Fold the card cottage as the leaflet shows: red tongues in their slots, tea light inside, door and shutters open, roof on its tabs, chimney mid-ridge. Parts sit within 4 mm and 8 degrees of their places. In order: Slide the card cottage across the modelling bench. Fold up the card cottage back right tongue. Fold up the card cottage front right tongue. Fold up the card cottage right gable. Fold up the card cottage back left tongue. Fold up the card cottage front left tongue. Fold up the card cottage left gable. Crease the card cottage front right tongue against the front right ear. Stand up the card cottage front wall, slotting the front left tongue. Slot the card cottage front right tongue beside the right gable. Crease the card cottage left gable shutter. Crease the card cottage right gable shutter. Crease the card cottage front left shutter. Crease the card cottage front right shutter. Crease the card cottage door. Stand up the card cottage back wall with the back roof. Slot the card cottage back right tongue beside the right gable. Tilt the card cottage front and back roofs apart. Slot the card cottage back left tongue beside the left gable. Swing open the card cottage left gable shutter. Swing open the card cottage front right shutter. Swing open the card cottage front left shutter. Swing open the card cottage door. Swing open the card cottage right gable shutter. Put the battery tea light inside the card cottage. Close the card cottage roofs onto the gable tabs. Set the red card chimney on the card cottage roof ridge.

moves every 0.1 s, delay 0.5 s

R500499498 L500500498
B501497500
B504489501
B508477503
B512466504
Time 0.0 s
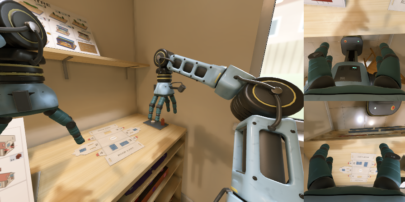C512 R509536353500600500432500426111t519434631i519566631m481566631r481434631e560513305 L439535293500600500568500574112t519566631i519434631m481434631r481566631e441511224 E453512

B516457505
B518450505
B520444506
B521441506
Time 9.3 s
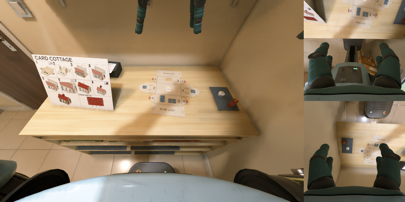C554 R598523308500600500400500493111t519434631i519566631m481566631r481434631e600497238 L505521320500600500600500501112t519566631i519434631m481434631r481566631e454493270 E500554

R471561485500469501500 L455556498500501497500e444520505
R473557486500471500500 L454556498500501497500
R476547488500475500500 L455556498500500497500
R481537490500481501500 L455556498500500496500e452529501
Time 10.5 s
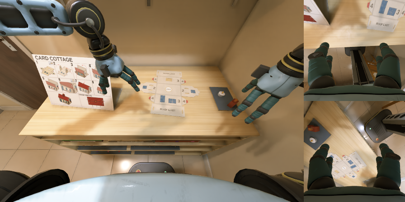C554 R577569298500600500436500423111t519434631i519566631m481566631r481434631e618520233 L463577320513599500599487500112t519566631i519434631m481434631r481566631e396511274 E500554

L499525498e499512505
Le500505502
hold
L500501499
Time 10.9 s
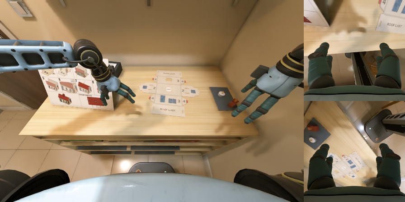C554 R577569298500600500436500423111t519434631i519566631m481566631r481434631e618520233 L459598320516599499599484500112t519566631i519434631m481434631r481566631e390524277 E500554

hold
hold
hold
hold
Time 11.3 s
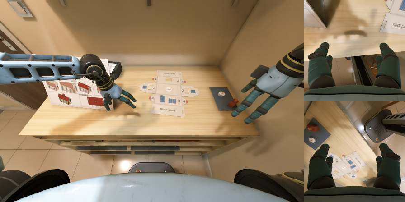C554 R577569298500600500436500423111t519434631i519566631m481566631r481434631e618520233 L458604320517598500598483500112t519566631i519434631m481434631r481566631e389527278 E500554

R500499498 L499499498
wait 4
R500500500500499501500
R503502504501498504500
R506505510503495509500
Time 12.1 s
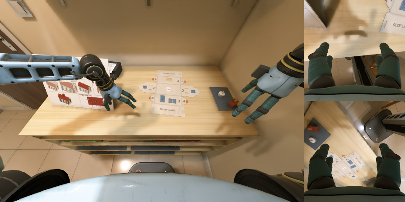C554 R577569297500600500436500423111t519434631i519566631m481566631r481434631e618520233 L458604320518598500598482500112t519566631i519434631m481434631r481566631e389527277 E500554

R509510518505491514500
R509516526506486518500e514543509
R506525533508481521500e514555515
R499535540509475523500e511563526
R485544547511468523500e504569539 Le501501501
R468552552513462520500e494569554
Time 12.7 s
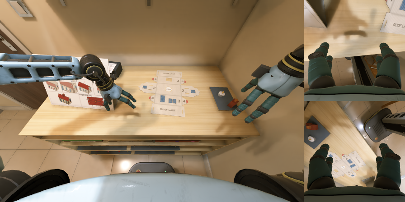C554 R578570300494600501439497421111t519434631i519566631m481566631r481434631e621526233 L458604320518598500598482500112t519566631i519434631m481434631r481566631e389527277 E500554

R448556555515455516500e483562566
R429557555517449511500e471548577
R415555551518443504500e459533583
R409550544520440497500e449517585
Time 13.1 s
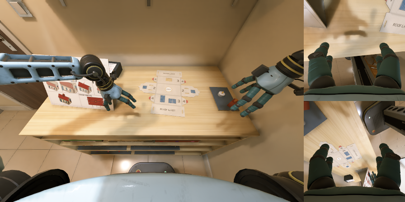C554 R579578311469595505459491409111t519434631i519566631m481566631r481434631e624545240 L458604320518598500598482500112t519566631i519434631m481434631r481566631e389527277 E500554

R411544537521439491500e442501580
R420536531522440485500e438486572
R435528528522443481500e438477560
R451520526521448479500e440470549
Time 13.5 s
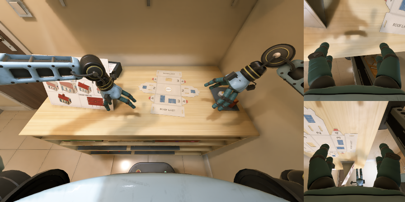C554 R563596328450587497509502400111t519434631i519566631m481566631r481434631e616563263 L458604319517598500598483500112t519566631i519434631m481434631r481566631e388527277 E500554

R466512525519455478500e447468536
R479506523517463480500e456471526
R488501519513473483500e467477516
R494499513509483489500e479485509
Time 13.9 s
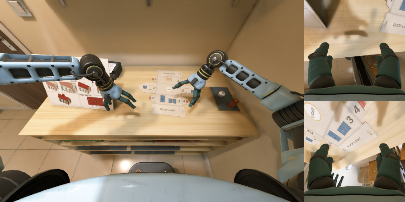C554 R538609339461591487564517425111t519434631i519566631m481566631r481434631e603563283 L458604319517598500598483500112t519566631i519434631m481434631r481566631e389527277 E500554

R498498507505491494500
R500499502
hold
hold
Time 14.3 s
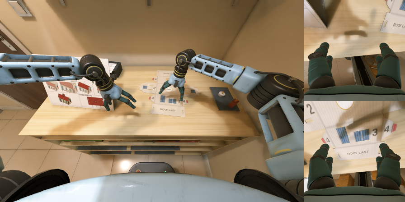C554 R526615348489599493596508472111t519434631i519566631m481566631r481434631e585554297 L458604319517598500598483500112t519566631i519434631m481434631r481566631e389527277 E500554

R501510499
R501521499
R501533499
R501539499
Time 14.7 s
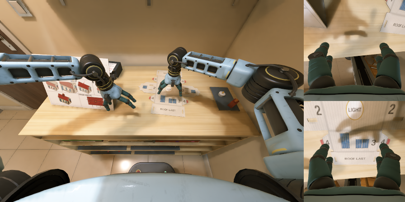C554 R524615352500600500599500488111t519434631i519566631m481566631r481434631e580550299 L458604319518598500598482500112t519566631i519434631m481434631r481566631e389527277 E500554

R501537498
R501530498
R501522499
R501517499
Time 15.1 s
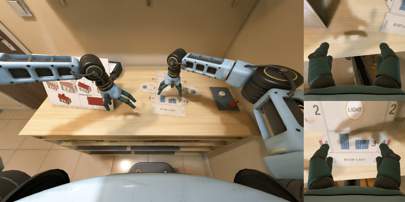C554 R524619352500600500599500488111t519434631i519566631m481566631r481434631e579553299 L458604319518598500598482500112t519566631i519434631m481434631r481566631e389527277 E500554

R500510499
R499505497
R497502489
R493502479500499500500
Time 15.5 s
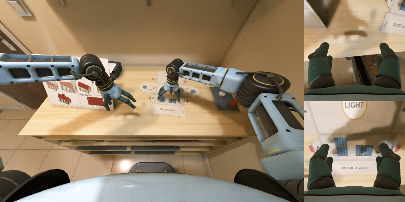C554 R525630351500600500599500488111t519434631i519566631m481566631r481434631e578558299 L458604319518598500598482500112t519566631i519434631m481434631r481566631e389527277 E500554

R489502468500498499500
R486502459500497500500
R485502454500496500500
R484502452499496500500
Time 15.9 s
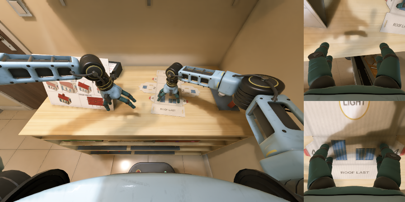C554 R525633352500600500599500488111t519434631i519566631m481566631r481434631e577559299 L458604319518598500598482500112t519566631i519434631m481434631r481566631e389527277 E500554

R484502452
R484502452499497500500i500499500
R484502452499497500500i500498501m500498501
R484502452499496500500
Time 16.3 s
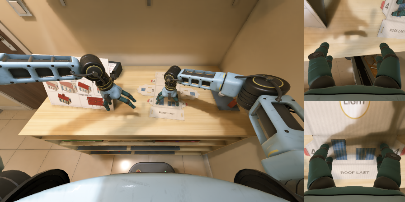C554 R521633342500600501599500490111t519434631i519567631m481567631r481434631e581558298 L458604319518598500598482500112t519566631i519434631m481434631r481566631e389527277 E500554

R484502452
R484502452499497500500r500501501e492500503
R483502452499497500500e492502503
R484502453499496500500e489501504
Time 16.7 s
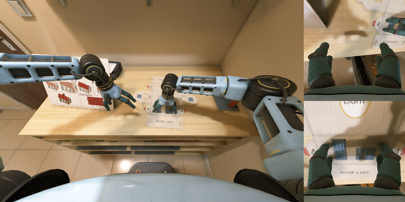C554 R516633328500600501600500494111t519434631i519567631m481567631r481433631e583558297 L458604319518598500598482500112t519566631i519434631m481434631r481566631e389527277 E500554

R486502458m500497501e490505503
R489502465499497500500i500498501r500502501e490504503
R493502477t499501501
R497502487
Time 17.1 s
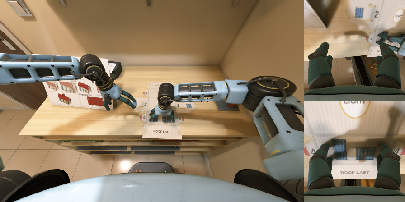C554 R511633315500600501600500497111t519434631i519567631m481567631r481433631e583558297 L458604319518598500598482500112t519566631i519434631m481434631r481566631e389527277 E500554

Rr500503500
hold
Ri500497501
Rt500502500
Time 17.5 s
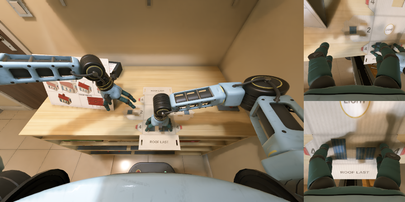C554 R506634300500600501600500501111t519433631i519566631m481566631r481433631e579559299 L458604319518598500598482500112t519566631i519434631m481434631r481566631e389527277 E500554

R501497498t500513500i500487500m500487500r500513500
R501486498m500488500
R510478501500500502500t500511500m500488500r500513500
R524476507500500506500t500510499i500490499m500489499r500512500
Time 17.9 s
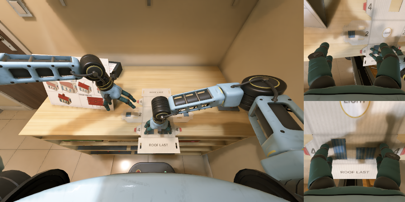C554 R505634299500600500600500501111t518434631i519567631m481566631r481434631e579559299 L458604319518598500598482500112t519566631i519434631m481434631r481566631e389527277 E500554

R542480514500501510500t500510499i500489499m500489499r500512496 L501499499
R555486518500501514500t500511495i500489496m500489495r500512492
R561490523500501515500t500513487i500488489m500487488r500515486
R562493528500501515500t500516483i500483483m500483483r500516484
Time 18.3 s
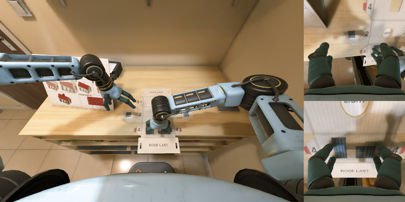C554 R506630298499600500600501501093t518446632i519555632m481555631r481446631e580557298 L458604319518598500598482500112t519566631i519434631m481434631r481566631e389527277 E500554

R553496538500501512500t500513485i500485484m500486484r500513486 L506502499500500501500
R538499550500500508500t500509490i500488488m500489488r500508491 L516506501500500502500
R523502560500500504500t500503496i500496495m500496495r500503496 L531513503500500503500
R514503566t500502498i500498497m500498497r500502498e483501520 L545519504500500505500
